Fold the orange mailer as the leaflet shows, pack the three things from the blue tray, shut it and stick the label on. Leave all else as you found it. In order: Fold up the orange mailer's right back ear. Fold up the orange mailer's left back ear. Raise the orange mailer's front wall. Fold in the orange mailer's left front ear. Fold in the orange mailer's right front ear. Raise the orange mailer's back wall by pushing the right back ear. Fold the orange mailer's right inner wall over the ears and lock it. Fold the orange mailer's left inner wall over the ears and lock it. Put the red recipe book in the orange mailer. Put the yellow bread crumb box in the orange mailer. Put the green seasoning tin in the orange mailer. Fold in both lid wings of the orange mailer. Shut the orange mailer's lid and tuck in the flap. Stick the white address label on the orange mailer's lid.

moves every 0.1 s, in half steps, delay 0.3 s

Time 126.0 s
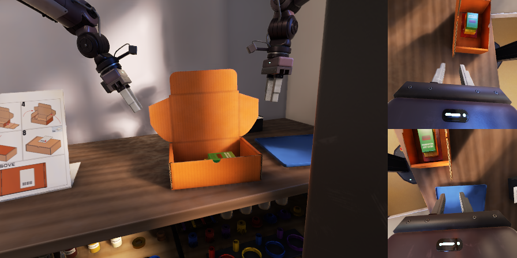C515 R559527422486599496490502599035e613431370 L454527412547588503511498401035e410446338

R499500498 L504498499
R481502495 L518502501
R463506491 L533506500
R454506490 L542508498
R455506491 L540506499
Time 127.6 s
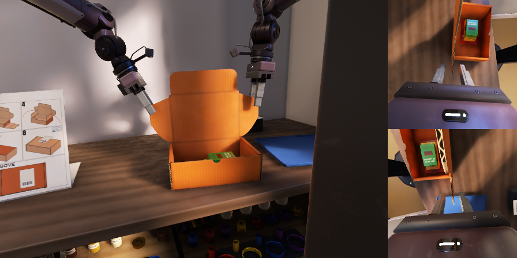C515 R546529421486599496490502599035e604434373 L466530413546589503510498400035e414449341

hold
hold
hold
hold
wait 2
R502498496500502500500 L502500496500496500500
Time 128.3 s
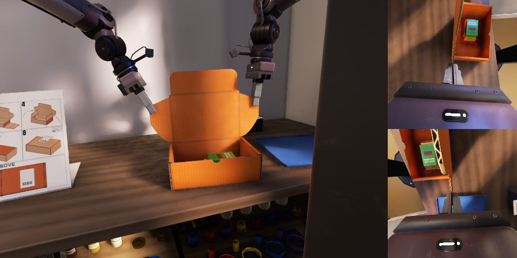C515 R546529421486599496490502599002e604434373 L466530413546589503510498400002e414449341

R501498492500514500500 L503498490500484500500
R501496484500528500500 L503498485500472500500
R501496482500534500500 L505498481500466500500
R500496480500534500500 L507498479500466500500
R498498481500534500500 L507498479500466500500
R498498484500536500500 L507498482500466500500
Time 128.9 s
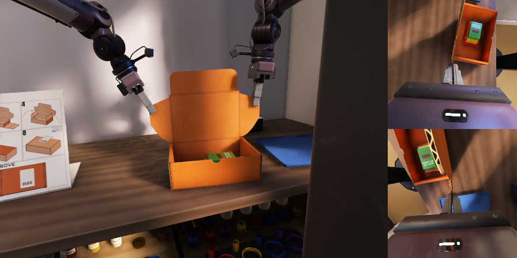C515 R546529419486599499504502600002e606434372 L466530411545589510525498403002e411450337

R495498484500536500500e505504496 L508498484502466499500
R495498484501534502500e505502496 L511498484503466500500
R495498484503534500500 L512498483503466500500
R494498482503534500500 L512498483502466499500
R493500481501534502500 L512500483502466499500
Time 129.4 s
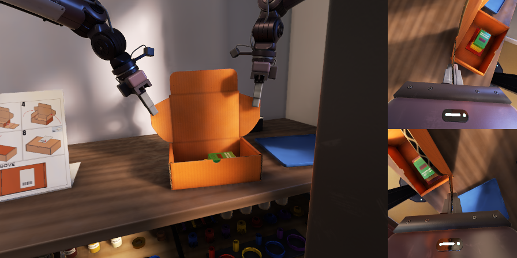C515 R545529415487599504537501593002e610437370 L468529406539589525555499416002e405453326

R493500481501534502500 L513500485503466500500
R491500482503534500500 L513500485504466499500
R491500482504534502500 L515500483504466499500
R491500482504534502500 L516502485506468498500
R491502482505534504500 L516502485507468499500e506514495
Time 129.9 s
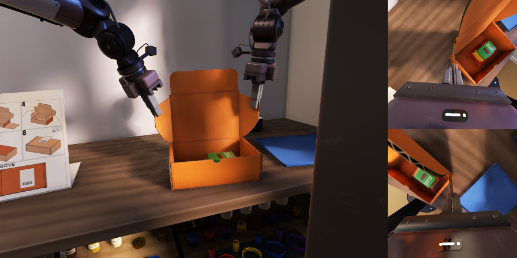C515 R543529410489599511565499576002e612439368 L471530402528588539580501440002e403455319

R488502481505534504500 L516502485507466499500e508516497
R489502483507534502500 L517504487509466498500e511520494
R488504481508534504500 L519504485510468497500
R487504483509534505500 L519504485510468497500
R487504483509534505500e490512500 L519506485512468496500
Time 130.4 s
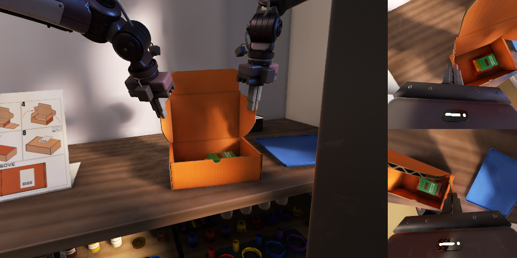C515 R540530406492598519587497550002e613443366 L475530399513585551595504469002e404459315

R487504483511534507500e492512499 L519506485512468496500
R487506483512534509500e492516496 L519508485514468495500
R487508483515530509500 L520510487515470493500
R494510482518518507500 L516514485518482497500
R500514480522504503500 L511516481523496500500e518486559
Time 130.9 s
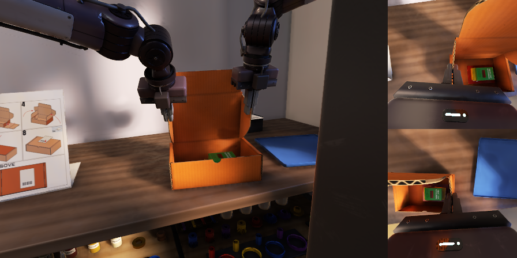C515 R536532401496595531598499518002e611447365 L480532395497579562600502502002e408464314

R501516479525498503500 L506520478524502502500e532496558
R500518477528500504500 L504524476528502504500e549514550
R500520477530500502500 L504526479528502504500e556536527
R500520480528500504500 L504524482528502504500e552550498
R500514487521500504500 L502518486522500503500e537544482
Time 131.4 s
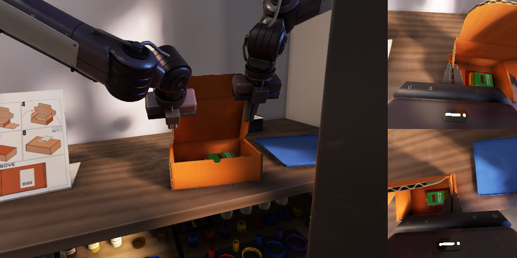C515 R535536397495586550600501507002e614451362 L482536391490564576599498514002e413461329

R501506494510500503500 L501510492
hold
hold
hold
R500496497500500500523
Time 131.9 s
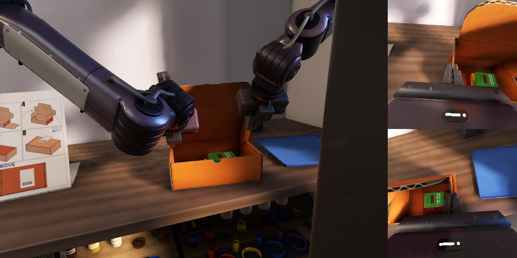C515 R536540393494575566600502507002e610444367 L482541387489548587599498514002e425471330

R500494497
R500494497
R501490494
R507472479
R517456464
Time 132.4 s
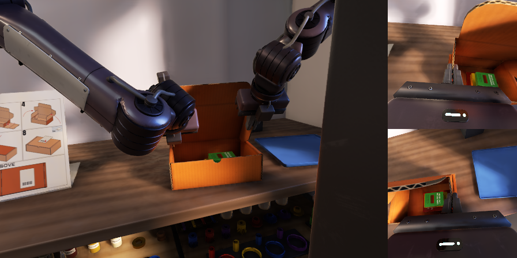C515 R536540393494575566600501508002e610444367 L482541387489549587599498514002e425471330

R543454474
R566462494499496498500
R567474509497486492500
R557484514495474486500e553448467
R542478518492470483500e558472450
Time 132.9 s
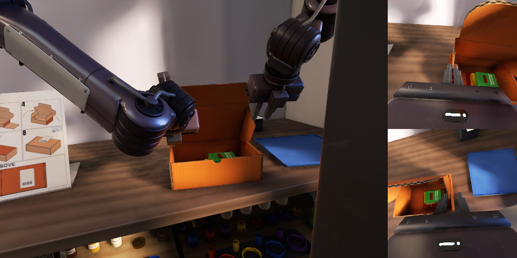C515 R543531388493575565600502508025e617439364 L482541387489548587599498513002e425471330

R527468519492468483540e556486444
R509458521492468483540e535494460
R493452521494468482540e511490489
R485450519494468482540
R480450520493470485540
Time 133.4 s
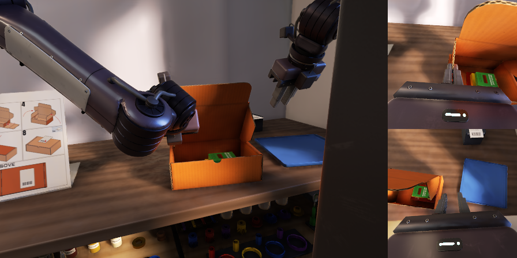C515 R555523394488580558594490534025e633427354 L482541387489548587599498514002e425471330

R479452519492470483540
R479452516494470482535
R471458515494468482500
R461468515492468483500e455470547
R451480512492468483500
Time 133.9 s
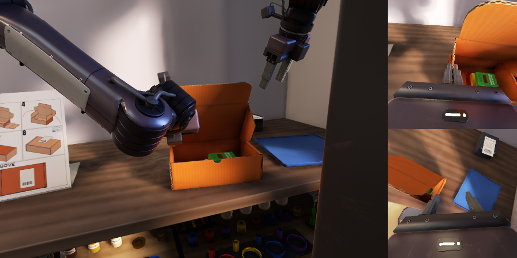C515 R551510399484586548576479561066e632421355 L482541387489548587599498514002e425471330

R448490508494470482500
R444498503494470482500
R444502503493468485500
R444502503493468485500
R444502503493468485500e426486535
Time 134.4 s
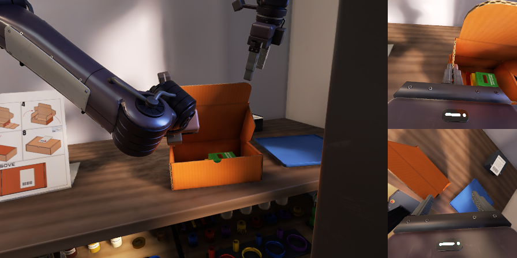C515 R539504403486592538550474582096e619415367 L482541387489548587599498514002e425471330

R444502503494468482500
R445502504494468482500
R444502503493470485500
R447502503493470485500e418486515
R454500503495472486500e426480509
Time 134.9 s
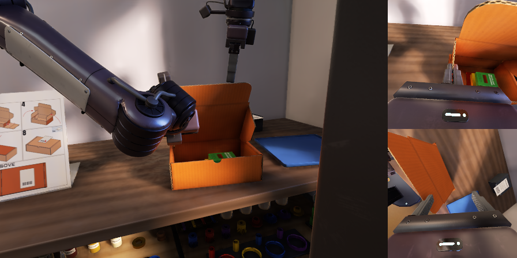C515 R523505404491596528517474595096e599412377 L482541387489548587599498513002e425471330

R463502498494478489500
R482518476489488493500
R500536454485496497500
R507548454476500498500
R508554461468500497500
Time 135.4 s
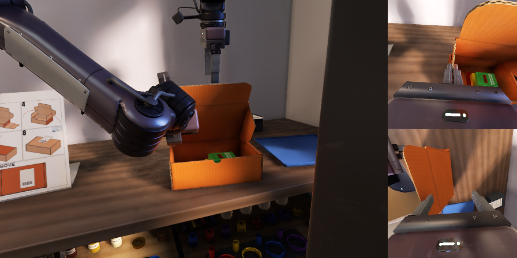C515 R510506405498598519490481598096e580409380 L482541387489548587599498513002e425471330

R506560472465500497500
R506564478465500497500
R506556488472500496500
R505546496478500497500
R504538499483500498500
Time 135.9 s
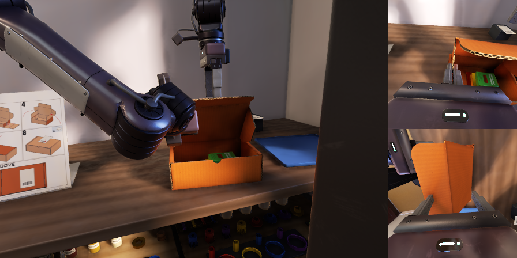C515 R511520395500600491490509599096e575418381 L482541387489548587599498513002e425472330

R504530502489500499500 L501496502497500500511
R504518502
hold
R503504498502500499500
L504498499500500500500
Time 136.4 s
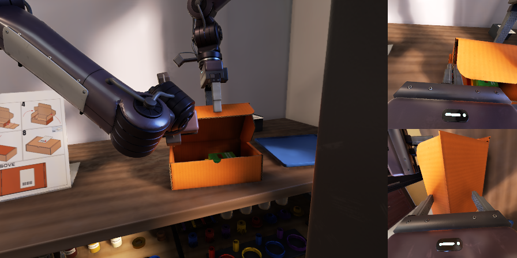C515 R511530394502596472490528595096e566427380 L482541387490548587599499513002e425471330

hold
hold
L498498497
L492496493e488500484
L496486472e486510465
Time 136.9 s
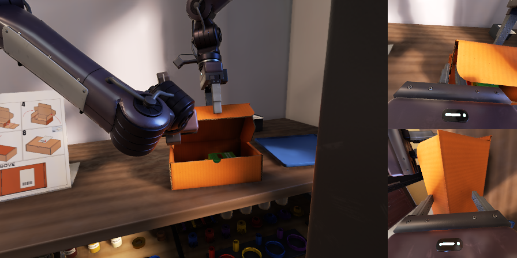C515 R511530394503596471490529595096e564428379 L482541388489548587599498513013e425471330

L500478454500502500500e482518443
L486490463500510500500e460500442
L471512482500520503500e443474456
R504502502503500500500 L480532503497528502500e448464475
L497544515496532501500
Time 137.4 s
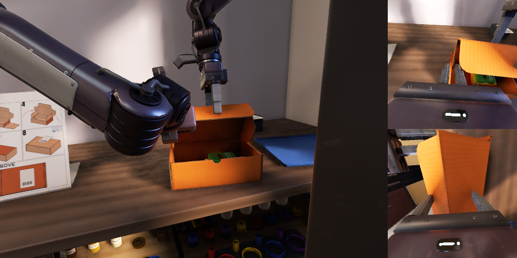C515 R511530394503596471490529595096e564428379 L481538381491549587599498511013e422473322

L503548518496534501500
R504500505 L507548515494532502500
L506542511496522501500
L503532508498510501500
L504518502498504501500
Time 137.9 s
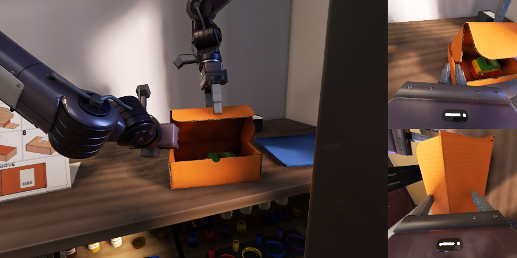C515 R511531394503596471490529595096e565428379 L477549383514552584599500483013e410466317

hold
hold
hold
R505522494500500500500
R505542486
